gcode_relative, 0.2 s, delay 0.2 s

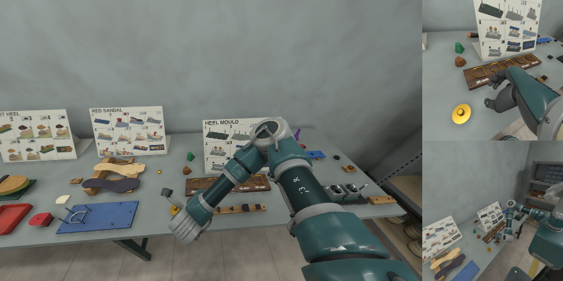R 422 48 83, 32 31 -90, 71 -70 1, 31, tips 15 24 125, 24 70 126, 6 70 125, -10 40 66, -21 39 60. Base. Camera 138 -7 665, 75 -5 -66, -7 -100 0

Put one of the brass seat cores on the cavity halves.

G91 G1 X-4.7 Y22.6 Z-3.9 A0.2 B-0.5 C4.9 S31.0
